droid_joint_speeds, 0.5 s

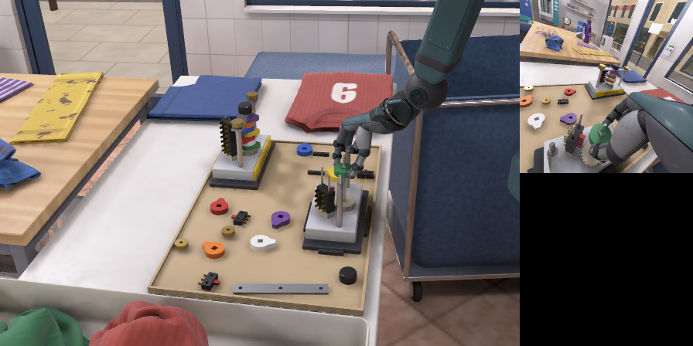R joints 63 21 144 -28 35, 281 -371 142, 39 0 -92, -1 -100 0, 23, tips 15 19 124, 15 70 126, 6 44 66. Torso joints 695. Base. Camera 932 547 805, -38 -77 -52, -88 48 -5

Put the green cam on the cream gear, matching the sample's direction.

[0.00, 0.45, -0.08, -0.37, 0.00, 0.92, 0.001, 0.010, 0.000, 0.001, -0.010, -0.002, 0.000, 0.000, -0.003, 0.000, 0.000, 0.000, 0.000]
